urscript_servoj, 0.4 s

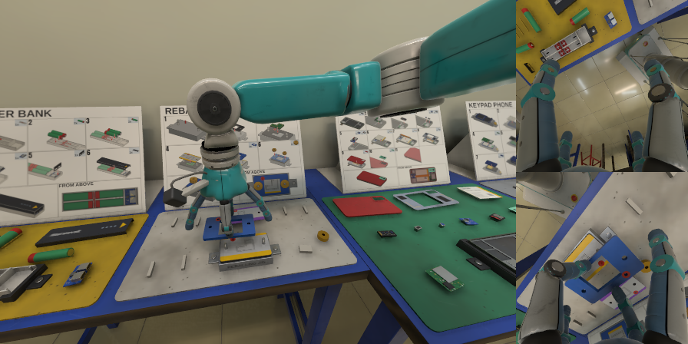R joints 65 35 -72 100 71 -88 97, 415 -114 75, 0 -3 -100, 94 -35 1, 42, tips 0 -27 122, 77 0 121, 0 28 122, -76 0 121. L joints 76 71 -60 116 -81 95 -28, 404 273 270, 0 0 -100, 0 -100 0, 126, tips 0 73 123, 73 0 123, 0 -73 123, -73 0 123. Torso joints 492. Base. Camera 158 -43 313, 79 -41 -45, -46 -89 0
servoj([1.1322, 0.6045, -1.2567, 1.7454, 1.2330, -1.5352, 1.6934]) # right
rq_move(170) # right
set_thumb([0.000, -0.027, 0.122]) # right
set_index([0.077, 0.000, 0.121]) # right
set_middle([0.000, 0.028, 0.122]) # right
set_ring([-0.076, 0.000, 0.121]) # right
servoj([1.3309, 1.2367, -1.0518, 2.0288, -1.4197, 1.6537, -0.4814]) # left
rq_move(0) # left
set_thumb([0.000, 0.073, 0.123]) # left
set_index([0.073, 0.000, 0.123]) # left
set_middle([0.000, -0.073, 0.123]) # left
set_ring([-0.073, 0.000, 0.123]) # left
set_torso([0.492])
set_base([0.000, 0.000, 0.0000])

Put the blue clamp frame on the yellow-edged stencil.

servoj([1.0855, 0.6713, -1.2707, 1.8668, 1.2079, -1.5310, 1.7086]) # right
rq_move(200) # right
set_thumb([0.000, -0.020, 0.120]) # right
set_index([0.075, 0.000, 0.122]) # right
set_middle([0.000, 0.018, 0.119]) # right
set_ring([-0.075, 0.000, 0.122]) # right
